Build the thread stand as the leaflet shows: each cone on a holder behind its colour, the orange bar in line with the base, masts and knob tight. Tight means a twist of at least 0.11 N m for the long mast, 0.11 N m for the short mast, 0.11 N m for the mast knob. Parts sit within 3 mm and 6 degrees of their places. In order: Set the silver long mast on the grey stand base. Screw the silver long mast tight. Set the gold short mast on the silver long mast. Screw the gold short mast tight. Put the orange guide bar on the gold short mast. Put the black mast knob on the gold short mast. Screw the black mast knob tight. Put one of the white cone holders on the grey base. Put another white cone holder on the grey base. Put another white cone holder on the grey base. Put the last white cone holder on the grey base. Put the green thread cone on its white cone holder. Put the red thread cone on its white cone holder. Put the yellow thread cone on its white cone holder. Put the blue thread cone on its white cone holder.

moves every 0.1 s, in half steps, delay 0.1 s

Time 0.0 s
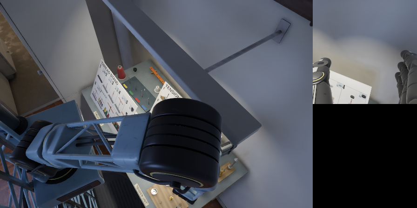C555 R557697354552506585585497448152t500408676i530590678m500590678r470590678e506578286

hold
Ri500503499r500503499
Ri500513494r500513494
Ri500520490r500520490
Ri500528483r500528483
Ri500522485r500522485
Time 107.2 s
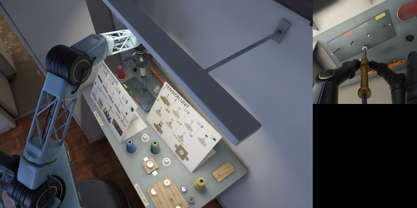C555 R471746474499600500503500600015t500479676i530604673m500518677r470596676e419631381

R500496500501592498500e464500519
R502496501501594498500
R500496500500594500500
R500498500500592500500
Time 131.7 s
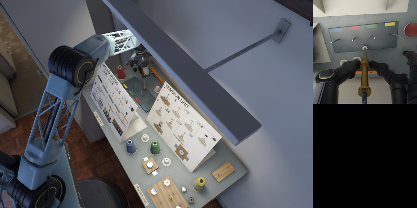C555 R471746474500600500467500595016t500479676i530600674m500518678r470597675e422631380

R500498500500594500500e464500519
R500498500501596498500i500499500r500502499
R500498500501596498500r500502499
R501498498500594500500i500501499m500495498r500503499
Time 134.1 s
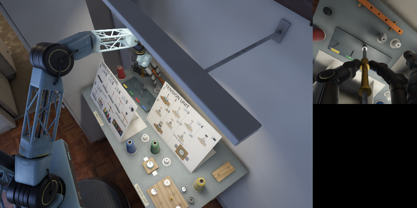C555 R471746474500600500586500449013t500480676i530595676m500517678r470595676e400635392

R500498500500510500500
hold
hold
R500498500500512500500
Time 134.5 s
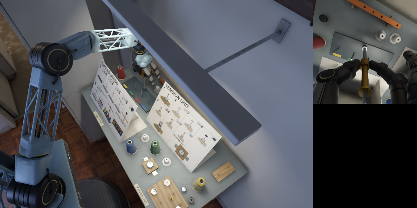C555 R471746474500600500582500443013t500480676i530595676m500517678r470595676e400635393

R500498500500524500500
R500498500502530501500
R501498498502532501500
R500498500500532500500
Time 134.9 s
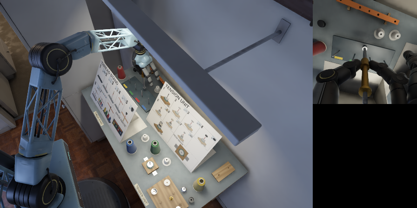C555 R471746474500600500571500430013t500480676i530595676m500517678r470595676e399636393

R500498500500530500500
R500498500500530500500
R500498500500528500500
R500498500500518500500
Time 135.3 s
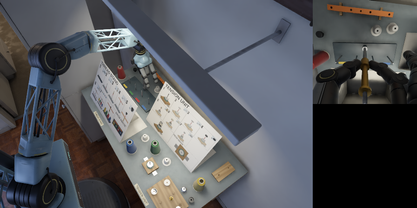C555 R471746474500600500554500416013t500481676i530595676m500517678r470595676e397637395

hold
hold
R500498500501512498500
R500496500501524498500
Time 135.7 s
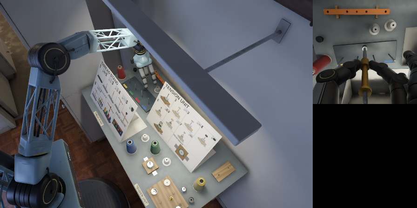C555 R471746474500600500550500413013t500481676i530595676m500517678r470595676e396637395

R500496500502528501500
R500498500502528501500e490508507
R500498500500530500500
R500496500500528500500
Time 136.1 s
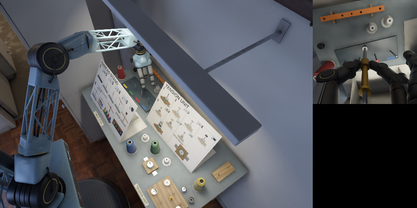C555 R471746474500600500531500405014t500481676i530595676m500517678r470595676e394639396

R500498500502518501500
hold
hold
R500498500500500500500
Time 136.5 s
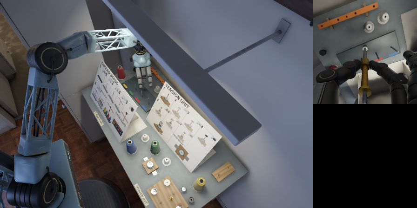C555 R471746474500600500521500402014t500481676i530595676m500517678r470595676e393639397

Rt500516494i500499500m500476490
Rt500505498i500499500m500492497
Rt500499500i500501500m500500501
Ri500501500m500501500
Rt500499500
Rm500500499
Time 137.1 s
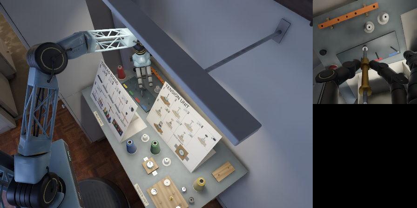C555 R471746474500600500521500402018t500478676i530596676m500520679r470595676e393639397

Rt500497499m500502499
Rt500493499i500509495m500506499r500510495
Rt500493500i500517491m500507500r500517491
Rt500495500i500520488m500505500r500517490
Ri500517488m500502500r500516489
Ri500512490r500513490
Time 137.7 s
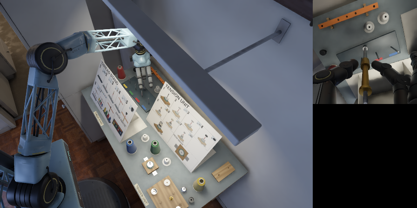C555 R471746474500600500521500402031t500472675i530613666m500527678r470611668e393639397

Ri500509493r500511491
hold
Ri500503498
Rt500500501
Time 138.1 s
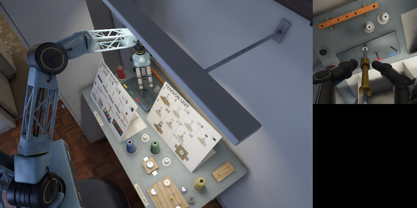C555 R471746474500600500521500402032t500472675i530624657m500526678r470623658e393639397

Rt500491504i500495504m500509503r500496504
Rt500471507i500485511m500524505r500485511
Rt500449504i500474517m500547504r500475517
Rt500447498i500479513m500549499r500476515
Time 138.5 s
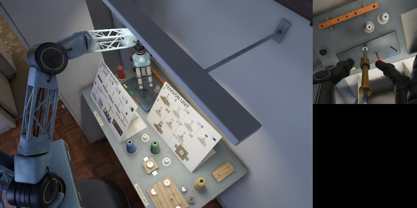C555 R471746474500600500521500402078t500448683i530607671m500550683r470611667e393639397

Rt500459494i500488506m500536496r500480511
Rt500478494i500498500m500522495
Rt500489496i500503498r500493503
Rt500496498i500503498m500506498
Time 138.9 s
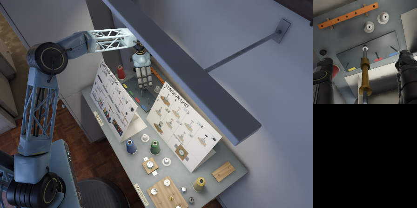C555 R471746474500600500521500402152t500409677i530589681m500589679r470592678e393639397

R503498500500498500500t500500498i500500497m500500499r500497500
R508496503500488500500t500505499i500497497m500495499r500495500
R513494507500474500500t500508499i500493497m500492500r500492500
R514496508500468500500t500509500i500493498m500491500r500490500
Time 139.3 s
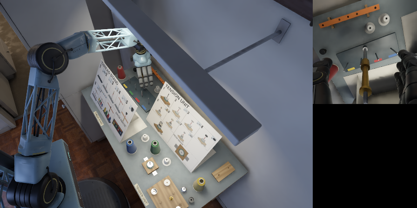C555 R473745475500600500530500405148t500413676i530584679m500584678r470585679e395639396

R516498509500466500500t500510500i500492499m500490500r500490500
R515498511500464500500t500509499i500491499m500490499r500490499
R513500512501462498500t500507499i500490499m500489499r500490499
R513500512501464498500t500506500i500490500m500489500r500490500
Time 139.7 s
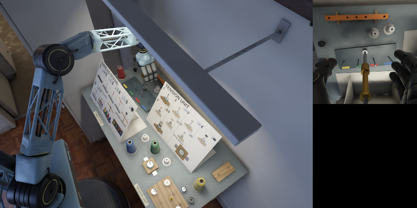C555 R476745477500600500554500416124t500424676i530572678m500571678r470572678e400640396

R512502514501464498500t500506500i500490500m500489500r500490500
R514504515498464499500t500507500i500489500m500489500r500489500
R513506517498464499500t500508500i500488500m500489500r500488500
R511508515498464499500t500509500i500488500m500489500r500488500
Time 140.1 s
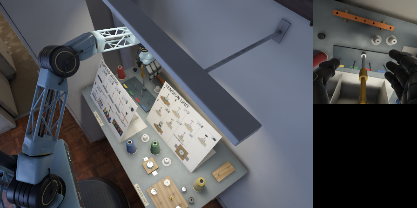C555 R478745480501600500572499431107t500430676i530561678m500560678r470561678e403642397

R510512517500464500500t500509500i500488500m500488500r500488500
R510512520498464499500t500510500i500489500m500488500r500489500
R509514521498464499500t500510500i500489500m500488500r500489500
R509514521498464499500t500510500i500490500m500495500r500495500
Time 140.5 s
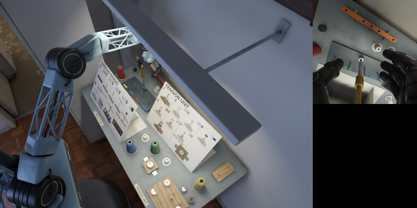C555 R480748484502600499589498455080t500441676i530546678m500544678r470545678e409647399

R509516521498464499500t500510500i500495500m500495500r500495500
R511516523498464499500t500510500i500496500m500497500r500495500
R509520521498464499500t500511500
R509520521500464497500t500500499i500499500m500499500r500499500
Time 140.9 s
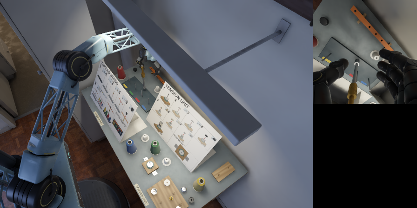C555 R483752489503600498598496481064t500452676i530540678m500540678r470540678e413653401

R508518520500462497500t500505499i500496500m500496500r500496500e506524512
R507518517500462497500t500502500i500499500m500499500r500499500
R508518516501464496500t500505500
R509518511502464494500t500505500r500501500
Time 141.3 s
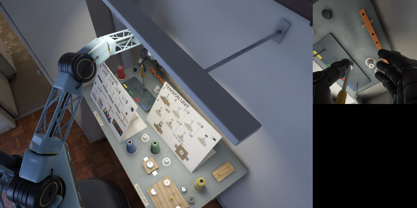C555 R484755493505600498600495505060t500455676i530538678m500538678r470538678e414657403

R509516509502464494500t500505499i500498499m500497499r500498499
R510516507503466492500t500501500i500501500m500501500r500501500
R512520504506466492500t500501500i500501500m500501500r500501500
R512524501506468492500
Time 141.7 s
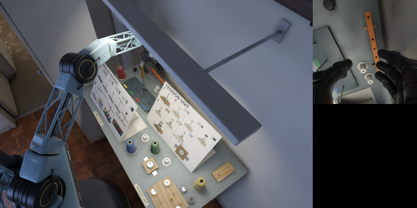C555 R486759495510599502595490531055t500459675i530537678m500538678r470538678e415658403

R513530499506470492500
R514534501505474489500
R513534502506478492500
R512532501505488494500
